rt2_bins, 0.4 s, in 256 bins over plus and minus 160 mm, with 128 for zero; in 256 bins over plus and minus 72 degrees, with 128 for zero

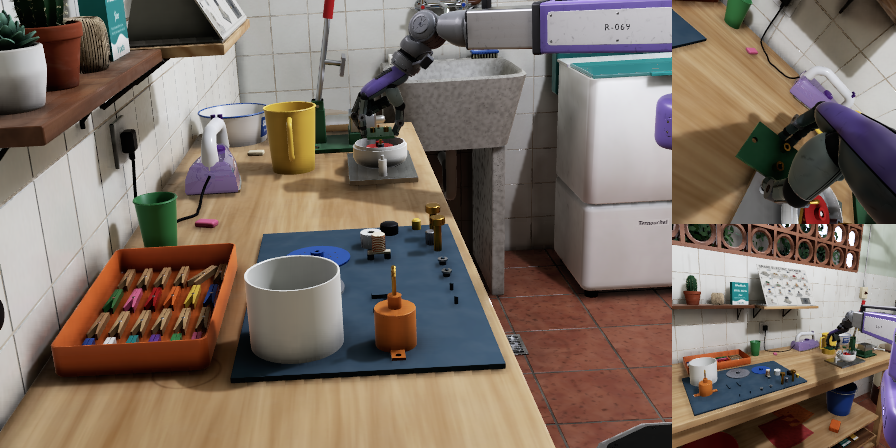R 412 -585 125, 0 0 -100, 87 -50 0, 51, tips 15 14 122, 23 80 123, 6 80 123, -8 28 65, -17 31 57. Base. Camera 1371 894 513, -47 -82 -32, -86 51 -6

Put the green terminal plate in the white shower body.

0 87 65 128 128 128 128 156 128 128 128 128 128 128 128 128 128 128 128 128 128 128 128 128 128 128
